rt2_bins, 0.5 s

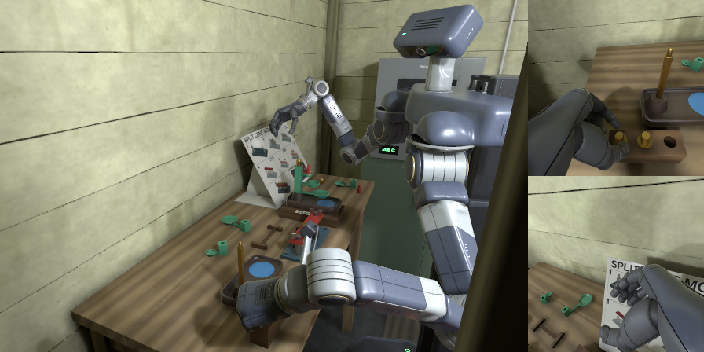R 456 -301 282, 6 70 -71, 100 -9 0, 44, tips 15 17 124, 21 76 126, 4 77 126, -12 77 122, -27 79 109. L 428 407 76, 2 -50 -87, -100 -4 0, 11, tips 15 -28 124, 15 -66 126, 6 -43 74, -10 -40 66, -21 -39 60. Base. Camera 341 925 547, 14 -93 -34, -99 -15 -1

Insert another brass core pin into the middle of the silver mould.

0 128 128 128 128 128 128 138 128 128 128 128 128 128 128 128 128 128 128 128 128 128 128 128 128 123 128 128 128 237 128 127 128 128 129 128 128 128 128 128 128 127 127 128 128 128 128 128
